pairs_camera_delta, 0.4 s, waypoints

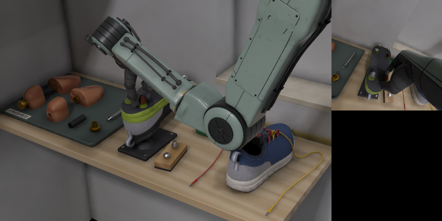R -61 -35 1449, -8 80 60, 74 -35 57, 13, tips 20 34 148, 20 79 150, 8 53 89, -13 49 80. Camera 1647, -4 -87 -49

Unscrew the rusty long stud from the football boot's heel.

position x=+0 y=+0 z=-1 rotation rx=-0.2 ry=+4.2 rz=+1.6 grip=+1 thumb thumb_x=+0 thumb_y=+0 thumb_z=+0 index index_x=+0 index_y=+0 index_z=+0 middle middle_x=+0 middle_y=+0 middle_z=-1 ring ring_x=+0 ring_y=+0 ring_z=-1
